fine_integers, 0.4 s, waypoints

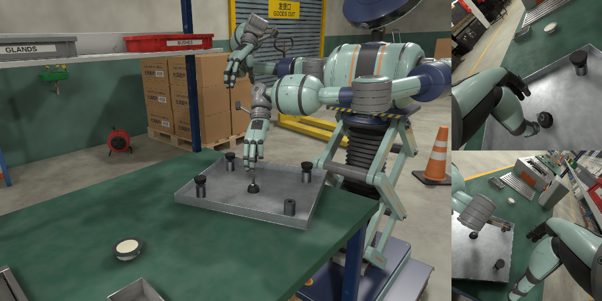R 404 -312 318, 0 -1 -100, 100 0 0, 96, tips 15 -12 123, 24 105 124, 6 106 125, -10 40 66. L 548 -139 99, -1 1 -100, -87 -50 0, 53, tips 15 -13 124, 24 -81 125, 7 -81 125, -10 -40 66. Camera 1222 445 459, -65 -68 -33, -71 70 -4
40358,-31188,31771,22198,22216,-95,9600,1503,-1229,12298,2374,10539,12434,614,10630,12534,-1007,4021,6626,54787,-13905,9917,-27169,15728,119,5327,1519,-1280,12402,2378,-8114,12530,658,-8101,12524,-1001,-4043,6638

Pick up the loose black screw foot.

40359,-31186,31772,22185,22211,-85,9600,1492,-1201,12307,2312,10562,12425,593,10631,12533,-1005,4021,6615,54430,-13854,5096,-27165,15731,125,4350,1526,-2076,12410,2376,-7673,12532,656,-7657,12526,-1001,-4043,6538
